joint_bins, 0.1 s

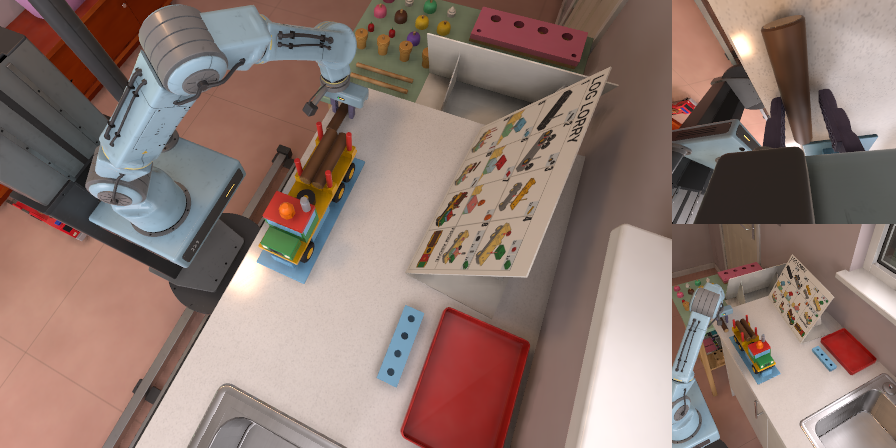R joints -26 39 35 97 -44 62 -33, 405 399 20, 0 0 -100, 100 -3 0, 35. Torso joints 484. Base. Camera 709 -151 769, -21 32 -92, 90 42 -6

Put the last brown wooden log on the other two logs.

128 128 128 128 128 128 128 84 128 128 128 128
